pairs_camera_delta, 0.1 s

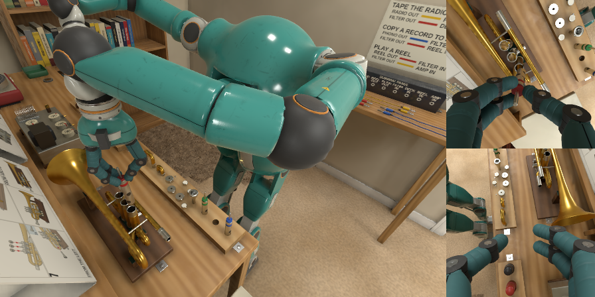R -353 -171 692, 32 93 20, -76 38 -53, 30, tips 0 -24 146, 12 23 147, -12 23 147. L -200 53 475, -5 77 64, 98 -8 18, 4, tips 0 11 145, 12 -11 147, -12 -10 146. Base. Camera 1397, 6 -77 -63

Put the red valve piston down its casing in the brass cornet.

R: position x=+0 y=+0 z=+0 grip=+1 thumb thumb_x=+0 thumb_y=+0 thumb_z=+0 index index_x=+0 index_y=+0 index_z=+0 middle middle_x=+0 middle_y=+0 middle_z=+0 | L: position x=+0 y=+9 z=+6 rotation rx=-0.1 ry=-2.7 rz=+2.5 grip=-4 thumb thumb_x=+0 thumb_y=-9 thumb_z=-4 index index_x=+0 index_y=+9 index_z=-3 middle middle_x=+0 middle_y=+6 middle_z=-2
